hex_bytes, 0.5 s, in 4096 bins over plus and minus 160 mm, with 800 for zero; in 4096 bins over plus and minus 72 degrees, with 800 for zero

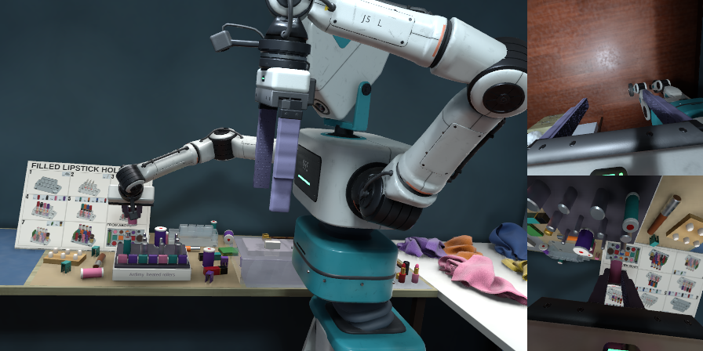R -375 451 1574, -14 60 79, -98 1 -19, 27. L 23 149 698, 0 100 0, -17 0 99, 128. Base. Camera 1390, 2 18 98, 100 -9 0

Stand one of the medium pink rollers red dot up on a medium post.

8458877DD7D57CD7E5FF3800800800800800800000800800800
